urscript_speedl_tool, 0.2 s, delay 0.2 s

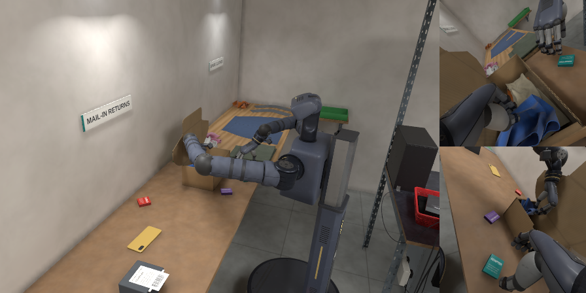R 179 839 1631, 0 100 0, -95 0 -30, 70, tips 15 4 125, 21 89 126, 4 89 126, -13 90 121, -27 90 108. L -78 821 1590, 2 100 6, -33 6 -94, 0, tips 15 -37 125, 21 -52 126, 4 -52 126, -12 -47 122, -28 -49 109. Base. Camera 1742, 1 41 91, 100 -3 0

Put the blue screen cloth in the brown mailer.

speedl(in_tool([0.000, 0.000, 0.000, 0.00, 0.00, 0.00]), a=5) # right
rq_move(70) # right
set_thumb([0.000, 0.000, 0.000]) # right
set_index([0.000, 0.000, 0.000]) # right
set_middle([0.000, 0.000, 0.000]) # right
set_ring([0.000, 0.000, 0.000]) # right
set_little([0.000, 0.000, 0.000]) # right
speedl(in_tool([0.000, -0.028, 0.033, 0.03, -0.01, 0.00]), a=5) # left
rq_move(255) # left
set_thumb([0.000, 0.000, 0.000]) # left
set_index([0.000, 0.000, 0.000]) # left
set_middle([0.000, 0.000, 0.000]) # left
set_ring([0.000, 0.000, 0.000]) # left
set_little([0.000, 0.000, 0.000]) # left
set_base([0.000, 0.000, 0.00])
